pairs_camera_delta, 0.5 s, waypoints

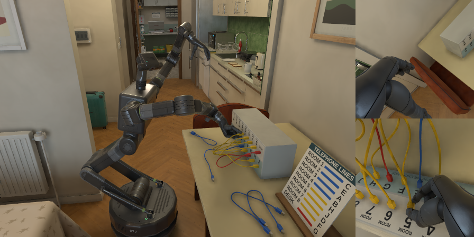R 354 88 1362, 85 20 -49, 2 92 40, 0, tips 18 36 124, 17 56 125, 7 45 63, -10 43 56, -22 42 51. L 153 -414 1657, 2 92 40, -99 -4 14, 96, tips 15 12 123, 21 -106 124, 4 -106 125, -13 -107 122, -28 -104 102. Base. Camera 1557, -2 -92 -40

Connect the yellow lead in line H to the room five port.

R: position x=+0 y=-2 z=-1 rotation rx=-0.8 ry=-2.5 rz=+3.8 thumb thumb_x=+1 thumb_y=+27 thumb_z=-12 index index_x=+5 index_y=-28 index_z=-14 middle middle_x=+0 middle_y=+0 middle_z=+0 ring ring_x=+0 ring_y=-1 ring_z=+0 little little_x=+1 little_y=+0 little_z=+0 | L: position x=+1 y=+0 z=+0 rotation rx=+0.1 ry=+0.0 rz=+0.1 | base forward=+1 left=+0 turn_left=+0.0
